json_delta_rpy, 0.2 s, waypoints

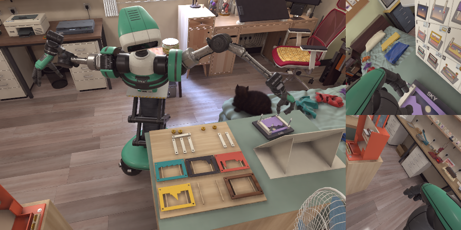R 327 -450 309, 0 0 -100, 76 -65 0, 96, tips 15 -12 123, 21 106 124, 4 106 125, -13 107 122, -28 104 102. L 291 814 154, 0 0 -100, 13 -99 0, 24, tips 16 -27 124, 24 -66 125, 7 -66 125, -10 -40 66, -21 -40 59. Base. Camera 1248 295 925, -75 -7 -66, -9 100 0

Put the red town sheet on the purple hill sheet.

{"right": {"position": {"x": 0.1, "y": 0.6, "z": 0.1}, "thumb": {"thumb_x": -0.1, "thumb_y": 0.0, "thumb_z": 0.0}, "middle": {"middle_x": -0.1, "middle_y": 0.0, "middle_z": 0.0}}, "left": {"position": {"x": 24.3, "y": -30.7, "z": -9.6}, "rotation": {"roll": -0.3, "pitch": 0.0, "yaw": -9.1}, "thumb": {"thumb_x": -0.2, "thumb_y": 0.2, "thumb_z": 0.0}, "middle": {"middle_x": 0.0, "middle_y": 0.1, "middle_z": 0.0}, "ring": {"ring_x": -0.1, "ring_y": -0.7, "ring_z": -0.7}, "little": {"little_x": 0.1, "little_y": -0.1, "little_z": -0.3}}, "base": {"forward": 0.1, "left": -0.1, "turn_left": 0.0}}
